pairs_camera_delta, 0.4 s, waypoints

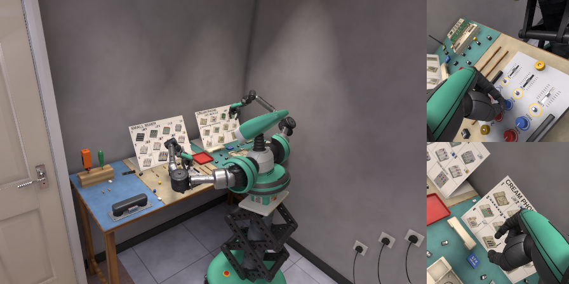R 147 -176 2082, -11 88 45, -88 -30 38, 13, tips 15 28 124, 15 67 126, 7 44 74, -10 40 66, -21 39 59. L -171 175 1837, -9 88 46, -91 11 -39, 0, tips 15 -40 124, 17 -51 125, 6 -43 71, -10 -40 63, -21 -39 56. Base. Camera 1065, 8 -89 -45

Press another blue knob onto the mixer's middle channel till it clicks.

R: position x=-1 y=+0 z=+0 rotation rx=+0.0 ry=+0.0 rz=-0.1 thumb thumb_x=+0 thumb_y=+1 thumb_z=+0 index index_x=+0 index_y=+0 index_z=+0 middle middle_x=+0 middle_y=-1 middle_z=+0 ring ring_x=+0 ring_y=+0 ring_z=+0 little little_x=+0 little_y=+0 little_z=+0 | L: position x=-2 y=+12 z=+5 rotation rx=-0.4 ry=+0.2 rz=-0.4 thumb thumb_x=+1 thumb_y=-12 thumb_z=-4 index index_x=+1 index_y=+12 index_z=-4 middle middle_x=+0 middle_y=+0 middle_z=-4 ring ring_x=+0 ring_y=+0 ring_z=-4 little little_x=+1 little_y=-1 little_z=-3 | base forward=+0 left=+0 turn_left=+0.0
